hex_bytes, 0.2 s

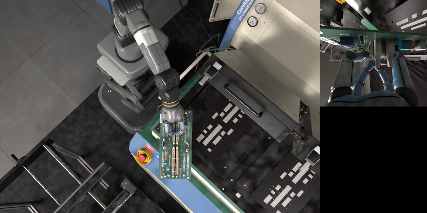R 60 1137 226, 16 76 -63, 71 -53 -46, 13, tips 0 -21 122, 21 0 123, 0 6 115, -5 0 115. Camera 1658, 0 96 28, 100 0 0

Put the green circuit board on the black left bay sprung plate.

A1B8BE77C79B8C6762FFF800800800800800800800800800800800800
